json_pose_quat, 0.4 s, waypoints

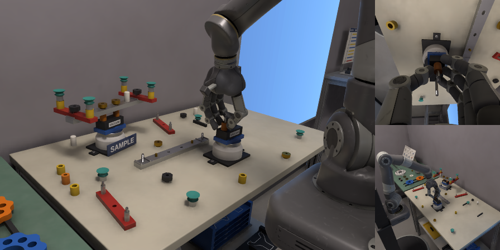R 446 -80 128, 7 -24 -97, 100 2 7, 16, tips 0 -20 176, 30 15 177, 0 20 179, -30 13 177. Base. Camera -74 634 428, 64 -68 -34, -71 -70 6
{"arm": {"position": [0.446, -0.080, 0.128], "rotation": [0.111, 0.696, 0.707, -0.061], "gripper": 0.016, "thumb": [0.000, -0.020, 0.176], "index": [0.030, 0.015, 0.177], "middle": [0.000, 0.020, 0.179], "ring": [-0.030, 0.013, 0.177]}, "base": [0.000, 0.000, 0.000]}

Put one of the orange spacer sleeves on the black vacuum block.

{"arm": {"position": [0.446, -0.079, 0.130], "rotation": [0.107, 0.698, 0.706, -0.059], "gripper": 0.034, "thumb": [0.000, -0.030, 0.176], "index": [0.030, 0.027, 0.178], "middle": [0.000, 0.029, 0.179], "ring": [-0.030, 0.026, 0.178]}}
